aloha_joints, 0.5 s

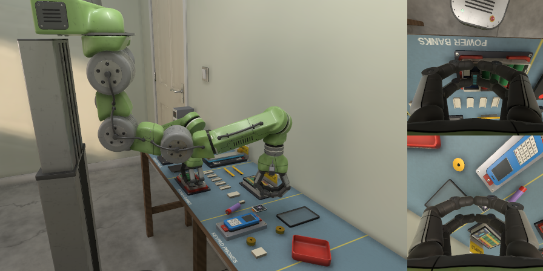R joints 9 1 61 46 127 139 -34, 545 -274 90, 0 0 -100, -88 48 0, 0, tips 18 -9 130, 18 5 130, -18 6 129, -18 -7 130. L joints -40 -14 33 96 109 159 71, 337 -12 26, -2 5 -100, -19 98 5, 5, tips 18 11 130, 18 -10 130, -18 -12 131, -18 12 131. Torso joints 730. Base. Camera 115 -1043 580, 24 92 -32, 97 -26 0
[-0.703, -0.241, 0.568, 1.668, 1.898, 2.777, 1.232, 0.04, 0.018, 0.011, 0.130, 0.018, -0.010, 0.130, -0.018, -0.012, 0.131, -0.018, 0.012, 0.131, 0.162, 0.016, 1.066, 0.809, 2.218, 2.418, -0.589, 0.00, 0.018, -0.009, 0.130, 0.018, 0.005, 0.130, -0.018, 0.006, 0.129, -0.018, -0.007, 0.130, 0.730, 0.000, 0.000, 0.000]

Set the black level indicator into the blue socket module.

[-0.704, -0.243, 0.570, 1.668, 1.895, 2.779, 1.231, 0.14, 0.018, 0.017, 0.130, 0.018, -0.017, 0.130, -0.018, -0.008, 0.125, -0.018, 0.008, 0.125, 0.162, 0.016, 1.066, 0.808, 2.218, 2.418, -0.589, 0.00, 0.018, -0.006, 0.129, 0.018, 0.002, 0.128, -0.018, 0.005, 0.128, -0.018, -0.004, 0.129, 0.730, 0.000, 0.000, 0.000]
